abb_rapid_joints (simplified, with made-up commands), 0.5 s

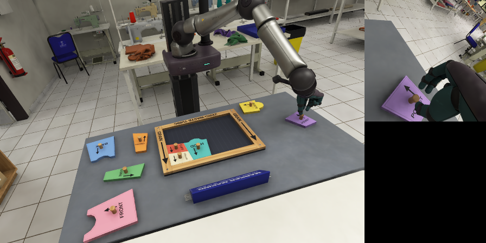R joints -44 72 -30 62 -101 -73 52, 509 400 903, -2 9 -100, -47 88 9, 23, tips 15 27 124, 24 65 125, 6 65 125, -10 40 67, -21 40 60. Torso joints 783. Base. Camera 1116 -212 1431, -80 11 -59, 22 97 -12
MoveAbsJ [-44.2,72.2,-30.1,62.1,-101.3,-73.0,52.4], v10, fine, tool0;
g_MoveTo 23.1;
Set_thumb [14.9,27.4,124.1];
Set_index [24.0,65.5,125.2];
Set_middle [5.8,65.5,124.8];
Set_ring [-9.9,40.2,66.5];
Set_little [-21.1,39.6,59.6];
Set_torso [783.0];
Set_base [0.0,0.0,0.0];

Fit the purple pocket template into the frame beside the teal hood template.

MoveAbsJ [-43.7,75.7,-29.2,60.5,-100.1,-70.9,50.7], v80, fine, tool0;
g_MoveTo 10.5;
Set_thumb [15.0,34.1,124.1];
Set_index [24.0,57.6,125.2];
Set_middle [5.8,58.6,124.9];
Set_ring [-10.0,39.9,66.2];
Set_little [-20.9,39.6,59.7];
